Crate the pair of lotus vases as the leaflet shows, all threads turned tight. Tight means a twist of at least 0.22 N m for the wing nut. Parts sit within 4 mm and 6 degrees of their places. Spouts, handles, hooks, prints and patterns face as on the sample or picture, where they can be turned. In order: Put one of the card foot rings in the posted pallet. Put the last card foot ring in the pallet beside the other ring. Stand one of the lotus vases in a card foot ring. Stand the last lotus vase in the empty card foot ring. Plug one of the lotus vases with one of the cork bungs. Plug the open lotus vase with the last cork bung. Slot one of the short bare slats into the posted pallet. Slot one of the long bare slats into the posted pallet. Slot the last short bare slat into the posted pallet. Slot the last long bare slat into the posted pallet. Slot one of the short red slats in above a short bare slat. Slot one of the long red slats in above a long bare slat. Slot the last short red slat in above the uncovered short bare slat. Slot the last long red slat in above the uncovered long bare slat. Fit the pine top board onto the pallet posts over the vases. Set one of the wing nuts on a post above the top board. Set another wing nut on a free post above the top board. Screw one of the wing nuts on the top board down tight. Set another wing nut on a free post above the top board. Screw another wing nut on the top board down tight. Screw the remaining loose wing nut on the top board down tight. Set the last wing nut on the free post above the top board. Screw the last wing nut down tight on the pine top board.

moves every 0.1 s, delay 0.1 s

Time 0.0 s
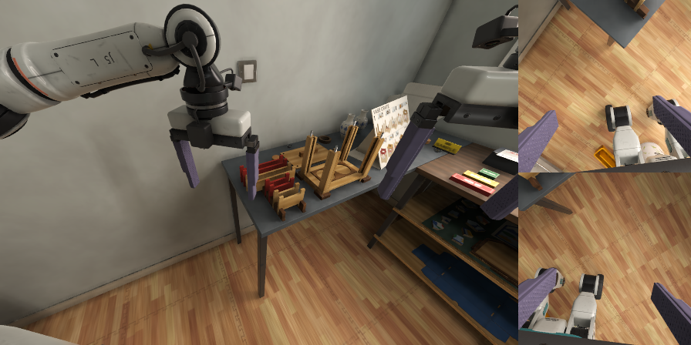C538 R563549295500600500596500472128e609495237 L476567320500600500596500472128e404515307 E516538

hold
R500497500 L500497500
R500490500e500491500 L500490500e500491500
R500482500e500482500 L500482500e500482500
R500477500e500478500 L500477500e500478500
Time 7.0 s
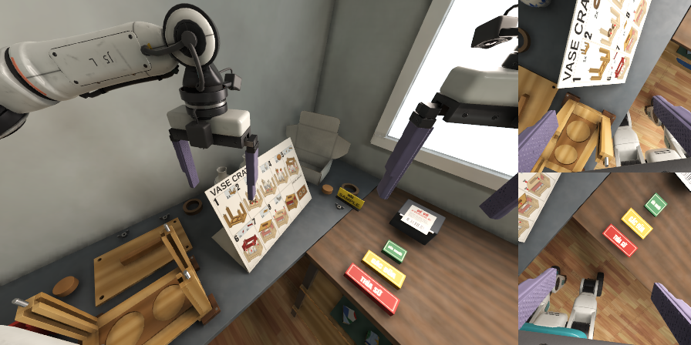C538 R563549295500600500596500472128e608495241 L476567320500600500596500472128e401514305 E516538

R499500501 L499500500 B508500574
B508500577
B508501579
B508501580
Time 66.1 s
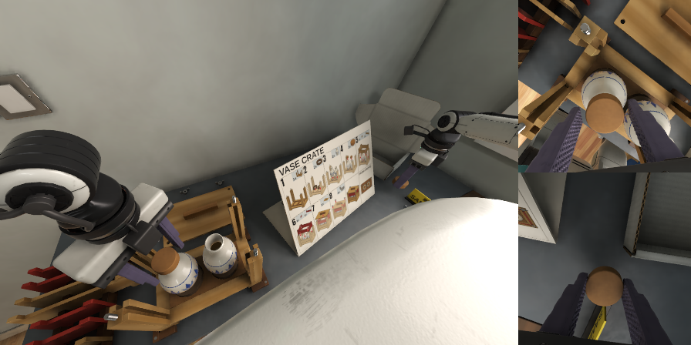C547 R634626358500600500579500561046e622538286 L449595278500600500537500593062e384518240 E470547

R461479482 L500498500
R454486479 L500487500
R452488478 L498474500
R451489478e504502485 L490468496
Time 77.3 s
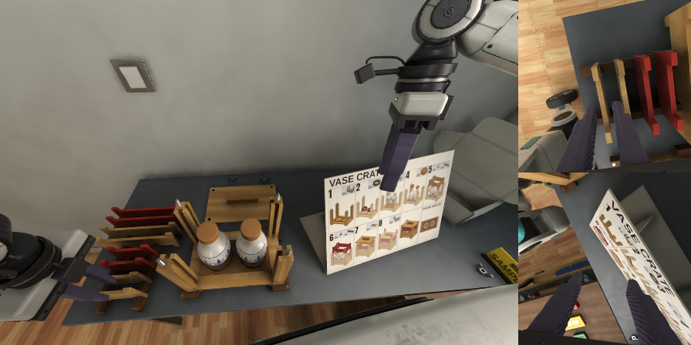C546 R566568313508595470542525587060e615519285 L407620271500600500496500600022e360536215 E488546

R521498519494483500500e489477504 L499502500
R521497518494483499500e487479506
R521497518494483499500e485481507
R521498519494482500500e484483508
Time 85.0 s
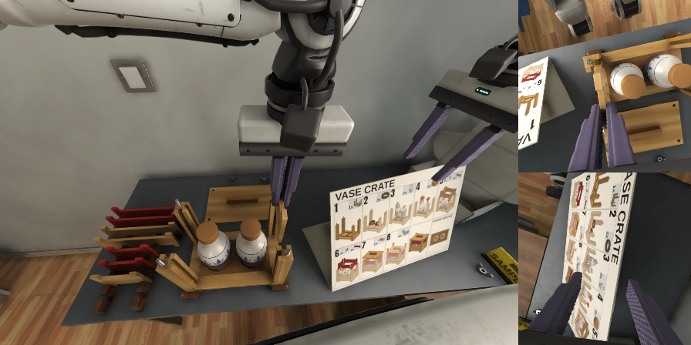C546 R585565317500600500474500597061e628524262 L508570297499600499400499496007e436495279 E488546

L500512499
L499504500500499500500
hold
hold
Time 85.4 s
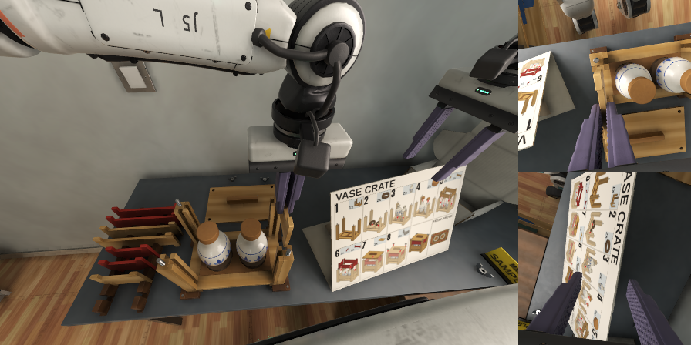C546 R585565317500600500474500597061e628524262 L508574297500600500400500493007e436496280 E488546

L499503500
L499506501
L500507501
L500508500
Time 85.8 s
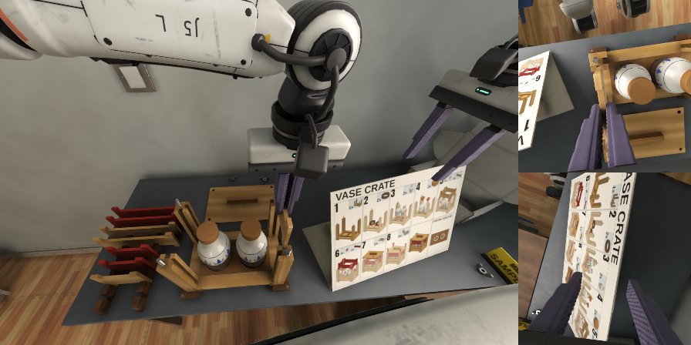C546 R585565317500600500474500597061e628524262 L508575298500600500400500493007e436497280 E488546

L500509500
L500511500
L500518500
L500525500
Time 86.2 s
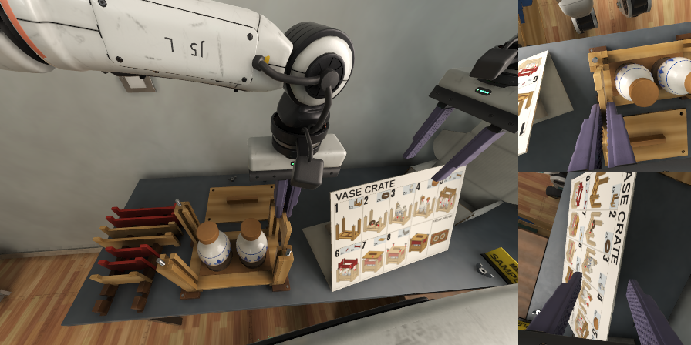C546 R585565317500600500474500597061e628524262 L508580298500600500400500493007e437499282 E488546

L500531500
L500534500
L500536500
L500536500
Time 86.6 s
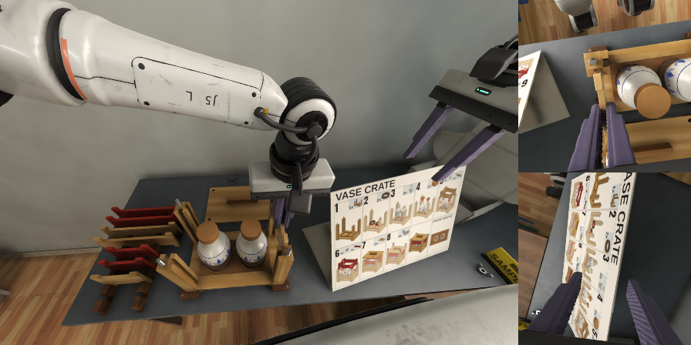C546 R585565317500600500474500597061e628524262 L508594298500600500400500493007e438506284 E488546

L500535500
L500535500
L500534500
L500531500
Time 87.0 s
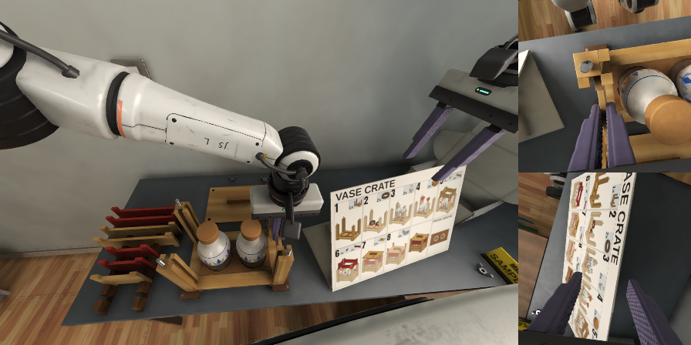C546 R585565317500600500474500597061e628524262 L508610297500600500400499493007e441513287 E488546

L500524500
L500516500
L500511500
L500509500
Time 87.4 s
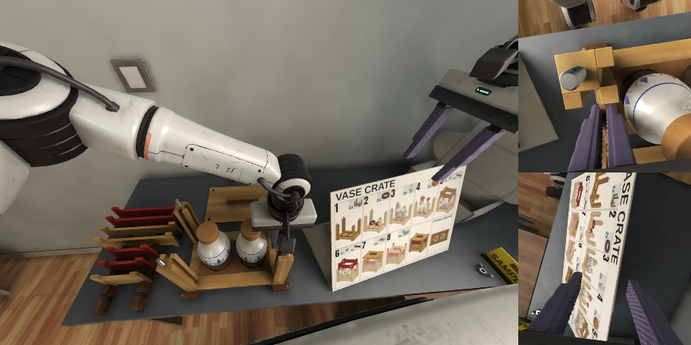C546 R585565317500600500474500597061e628524262 L508620297500600500400500493007e442518288 E488546

L500505500
hold
hold
L500500500500500500511
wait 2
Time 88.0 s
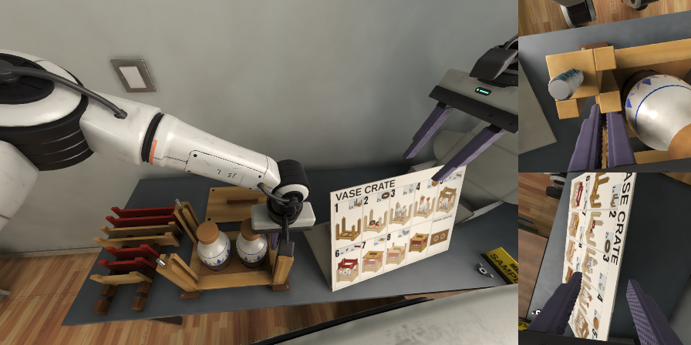C546 R585565317500600500474500597061e628524262 L508622297500600500400500493007e443519288 E488546

hold
hold
hold
L500493500
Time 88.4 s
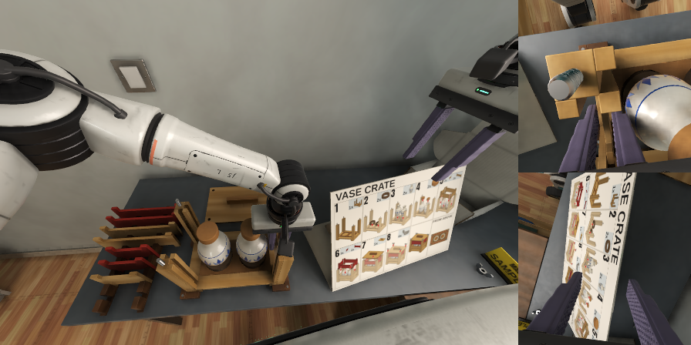C546 R585565317500600500474500597061e628524262 L508622297500600500400500493018e443519288 E488546

L500481500e497484496
L500469500e495480495
L500461500
L500457500500500500500
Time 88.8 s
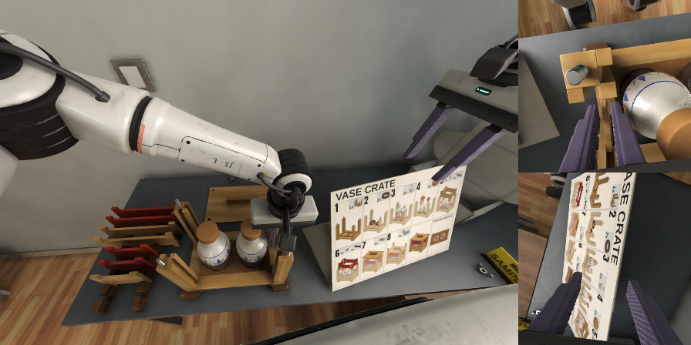C546 R585565317500600500474500597061e628524262 L508611298500600500400500493018e440511286 E488546

L500457500
L500457500
L500457500
L498457501500502500504
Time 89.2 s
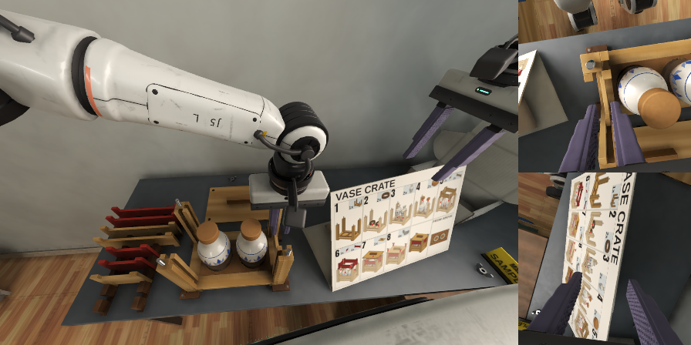C546 R585565317500600500474500597061e628524262 L508592297500600500400500493018e437502283 E488546

L494458501500507500500
L482468502499511500500
L464486505499514500500
L451499507500516500500
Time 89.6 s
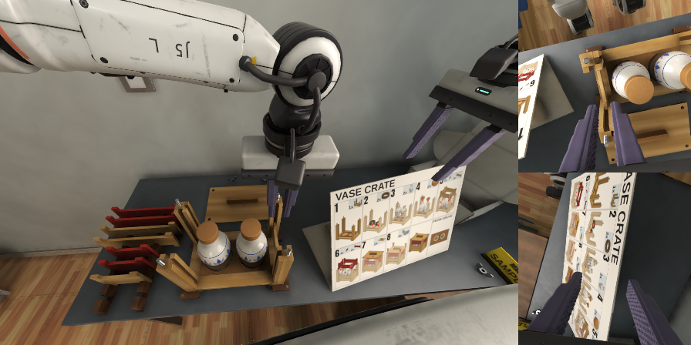C546 R585565317500600500474500597061e628524262 L502576298500600500400500505021e427498280 E488546

L446503508500517500500
L447503507500516501500
R500500500 L448503507500516501500
L448503507499516501500
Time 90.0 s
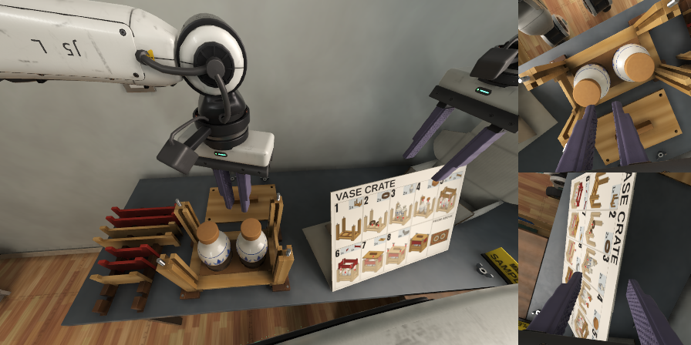C546 R585565317500600500474500597061e628524262 L479577302501600500405500530022e406502276 E488546

L447502508500516501500e460509480
L447502508500517501500e463509478
L448502507500517500500e466510477
L448502507500516500500e468513477
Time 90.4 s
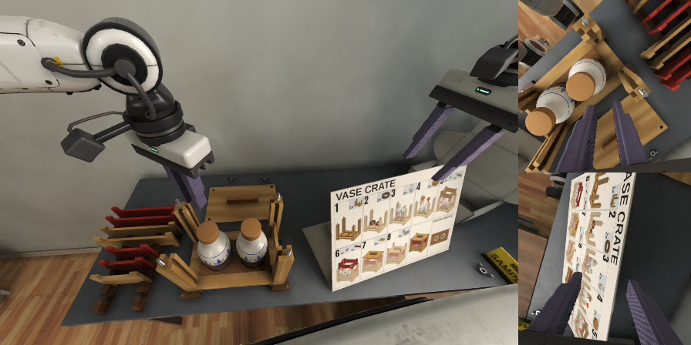C546 R585564317500600500474500597061e628524262 L456578305501600500415501553022e389507266 E488546

L448502508500516501500e472512477
L448502507500517501500
L448502507500517501500
L448503508500516501500
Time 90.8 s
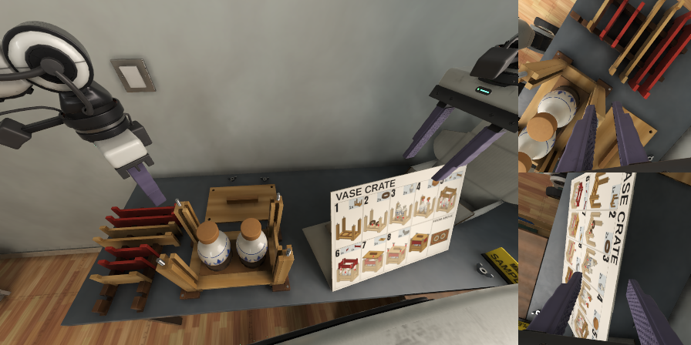C546 R585564317500600500474500597061e628524262 L433579309501600500431500572022e377513255 E488546

L448505508500517501500
L452510507500518501500
L460519506500518500500
L470530504500518501500
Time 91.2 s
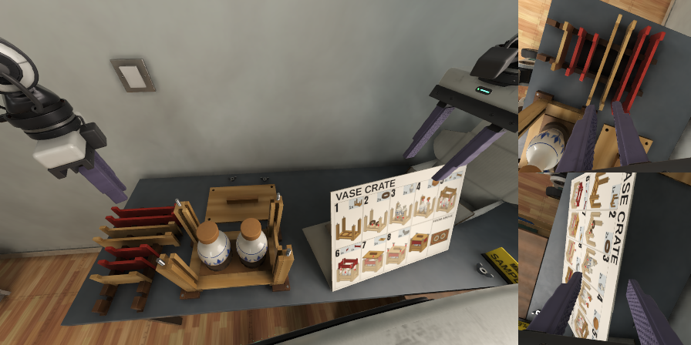C546 R585564317500600500474500597061e628524262 L411583312501600500452500588022e370519248 E488546

L480540503500519501500e495514496
L489547502500518500500e497514499
L496551501501517500500
L499550500501515501500
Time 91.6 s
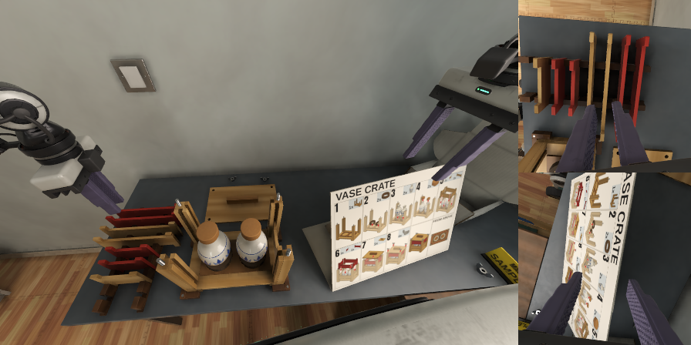C546 R585564317500600500474500597061e628524262 L403601313501600499478501597022e369526247 E488546

L501546500500511500500
L501538500500507500500
L500527500
L500516500501501500500
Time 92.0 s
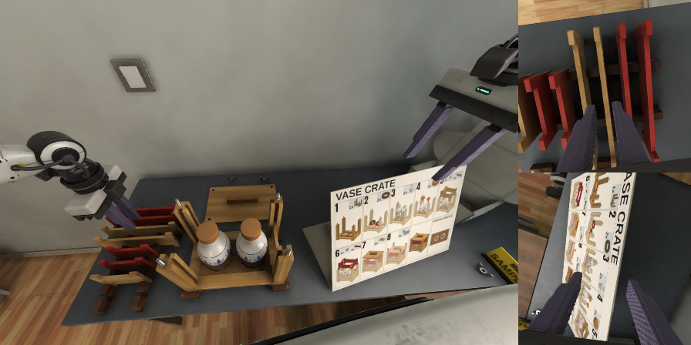C546 R585564317500600500474500597061e628524262 L404620313500600499493501600022e369533250 E488546

hold
L500501499
hold
hold
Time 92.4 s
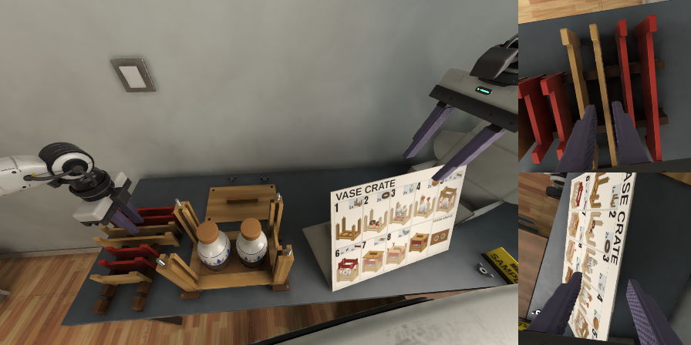C546 R585564317500600500474500597061e628524262 L404623313500600500493500600022e369534249 E488546

L500507501
L500513501
L500515501
L500513500
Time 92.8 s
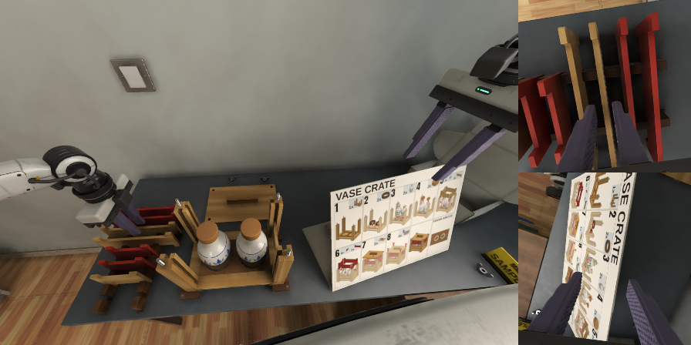C546 R585564317500600500474500597061e628524262 L404626313500600500493500600022e370535250 E488546

L500507500
L500502500
hold
L500500500500500500478
hold
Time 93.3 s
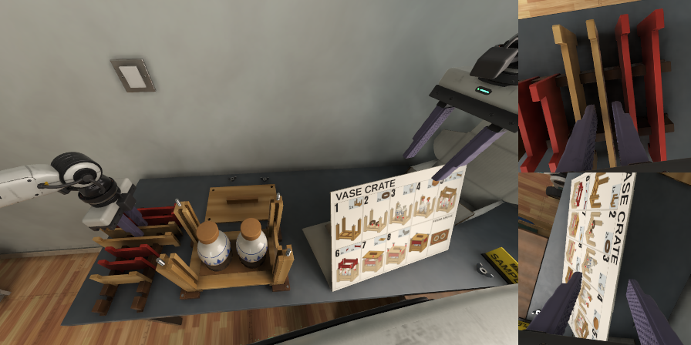C546 R585564317500600500474500597061e628524262 L403629313500600500493500600022e370536251 E488546

hold
hold
hold
hold
hold
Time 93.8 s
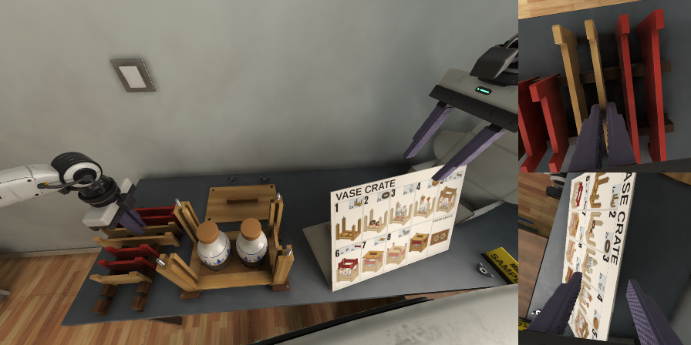C546 R585564317500600500474500597061e628524262 L403629313500600500493500600007e370536251 E488546

hold
L500488500
L500476500e499487497
L500470500
L500467500
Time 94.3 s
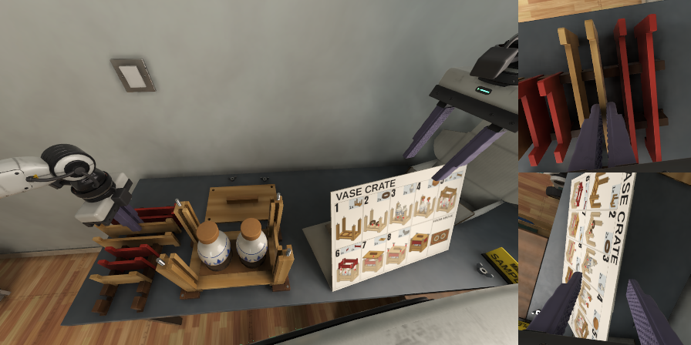C546 R585564317500600500474500597061e628524262 L403621313500600500493500600007e369532249 E488546

L500460500
L500454500
L500450500
L500448500
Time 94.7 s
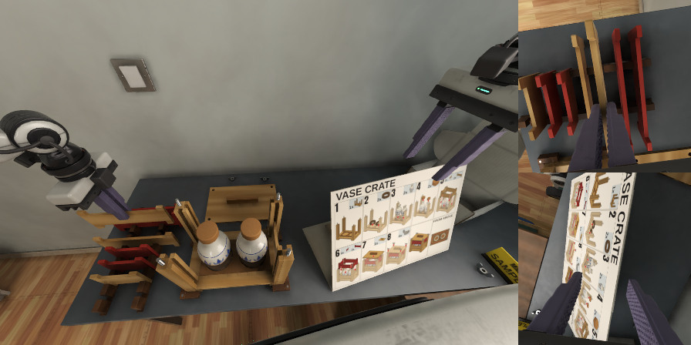C546 R585564317500600500474500597061e628524262 L403601313500600500493500600007e369526247 E488546

L501448500e503479499
L504448500
L512450500
L521454500
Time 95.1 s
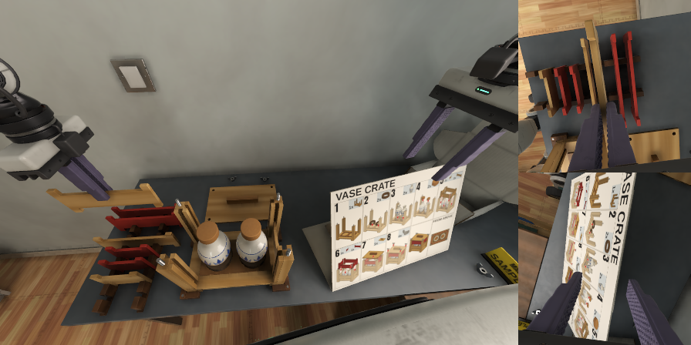C546 R585564317500600500474500597061e628524262 L406578313500600500493500600007e370517247 E488546

L532462500
L541471499
L547481499e519482519
L551488499e521483520
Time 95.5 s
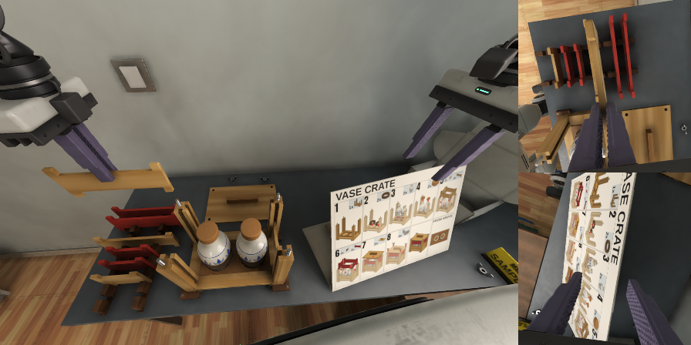C546 R585564317500600500474500597061e628524262 L423565313500600500493500600007e377509254 E488546

L552492499
L552493499
L552494499
L553494499
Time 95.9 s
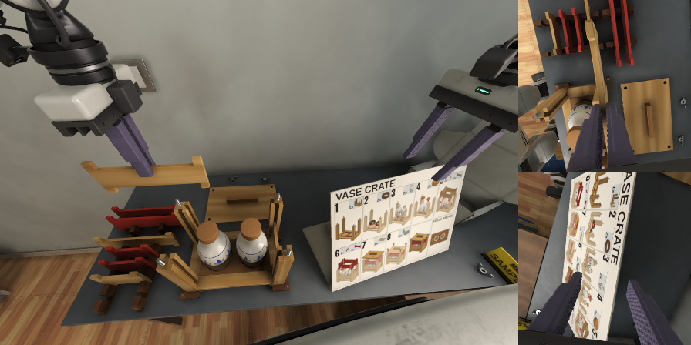C546 R585564317500600500474500597061e628524262 L446562312499600500493500600007e389504264 E488546

L553494499e534487520
L552495499
L551497499
L548503499
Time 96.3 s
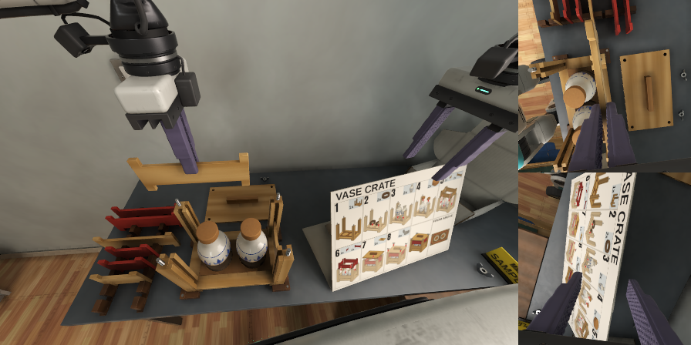C546 R585564317500600500474500597061e628524262 L469559311500600500493500600007e405499273 E488546

L532519500
L513533500
L502532500
L500522500
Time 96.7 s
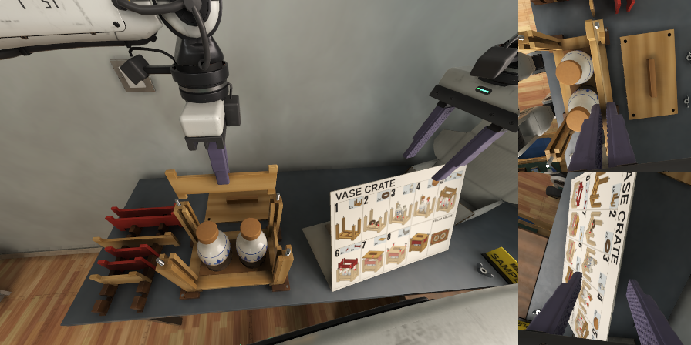C546 R585564317500600500474500597061e628524262 L478570311500600500493500600007e410503278 E488546

L500511500
hold
hold
hold
L499503500
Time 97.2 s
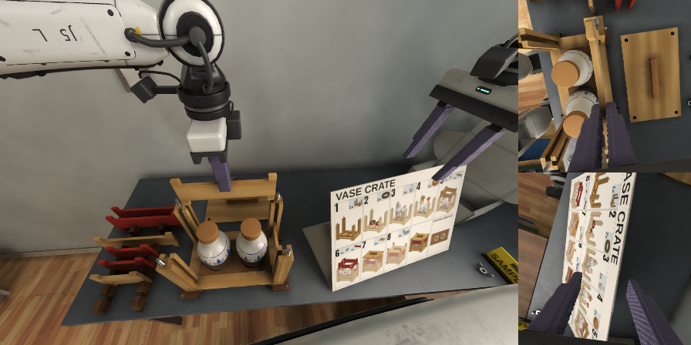C546 R585564317500600500474500597061e628524262 L478573311500600500493500600007e410504278 E488546

L499506500
L499507500e500500500
L500508500
L500509500
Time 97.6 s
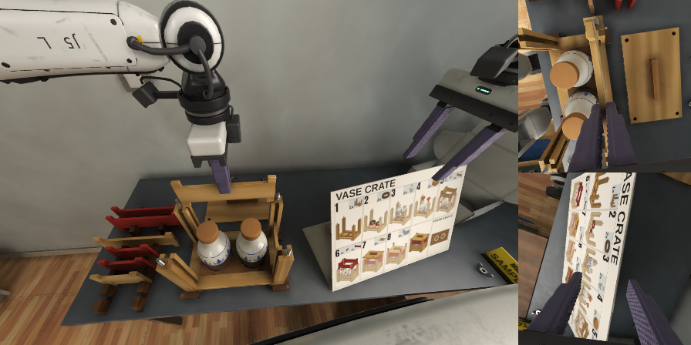C546 R585564317500600500474500597061e628524262 L477576311500600500493500600007e410505278 E488546

L500511500
L500518500
L500525500
L500531500
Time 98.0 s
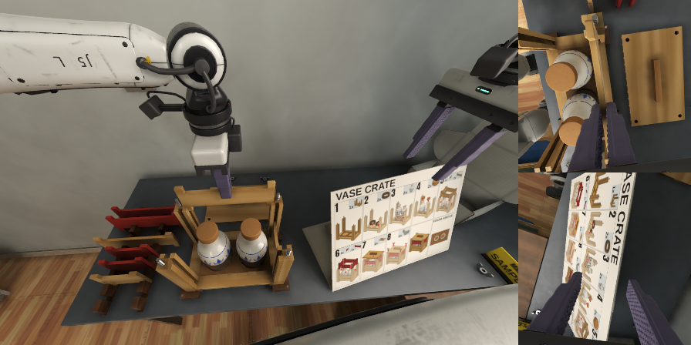C546 R585564317500600500474500597061e628524262 L477583311500600500493500600007e409509280 E488546

L500534500
L500536500
L500536500
L500536500e503514505
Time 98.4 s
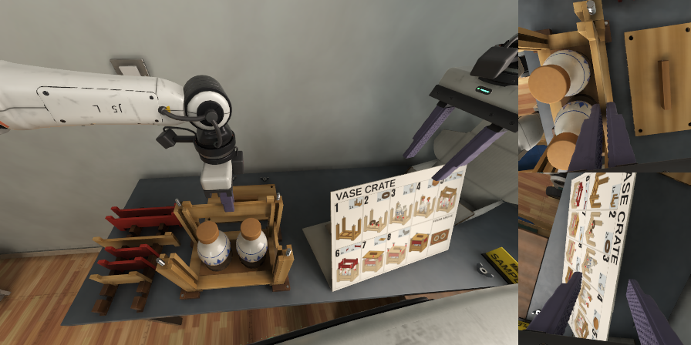C546 R585564317500600500474500597061e628524262 L477598311500600500493500600007e410516283 E488546

L500535500
L500533500
L500531500
L500524500
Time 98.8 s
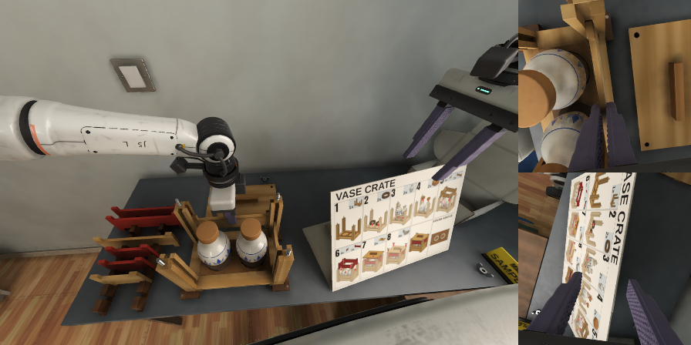C546 R585564317500600500474500597061e628524262 L477613311500600500493500600007e411523285 E488546

L500516500
L500511500
L500509500
L500505500
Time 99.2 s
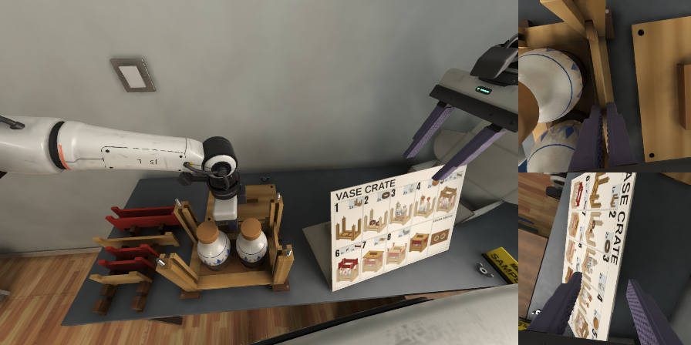C546 R585564317500600500474500597061e628524262 L477620311500600500493500600007e412527285 E488546

hold
hold
L500501500500500500511
hold
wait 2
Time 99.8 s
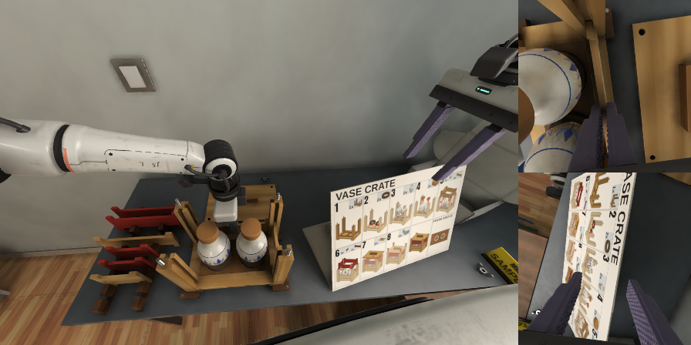C546 R585564317500600500474500597061e628524262 L477621311500600500493500600010e412527286 E488546

hold
hold
L500493500
L500480500
